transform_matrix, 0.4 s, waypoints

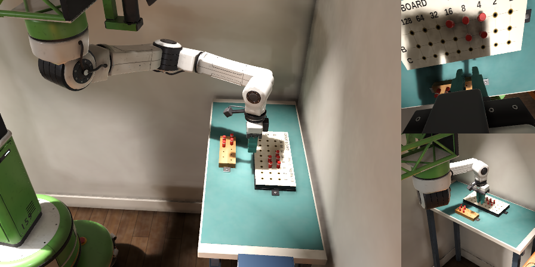R 812 217 901, 0 0 -100, 14 -99 0, 18. Base. Camera 861 -804 1778, -17 76 -63, 98 21 -1
matrix: 0.991 0.137 0.005 0.812 0.137 -0.991 0.002 0.217 0.005 -0.001 -1.000 0.901; gripper: 0.018
base: 0.000 0.000 0.000

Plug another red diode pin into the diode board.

matrix: 0.991 0.137 0.000 0.714 0.137 -0.991 -0.001 0.260 0.000 0.001 -1.000 0.895
